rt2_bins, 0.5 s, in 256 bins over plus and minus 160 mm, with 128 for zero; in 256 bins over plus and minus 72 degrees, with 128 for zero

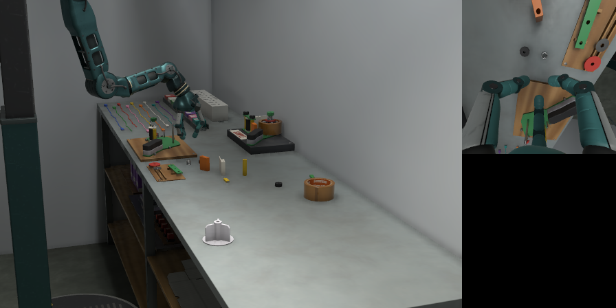R 471 109 906, 0 0 -100, -95 30 0, 37, tips 0 -27 153, 23 13 152, -23 13 153. Base. Camera -117 -2298 1526, 29 92 -27, 95 -30 0

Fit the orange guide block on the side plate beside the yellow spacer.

0 154 45 112 129 128 103 191 128 128 128 128 128 128 128 128 128 128 128 128
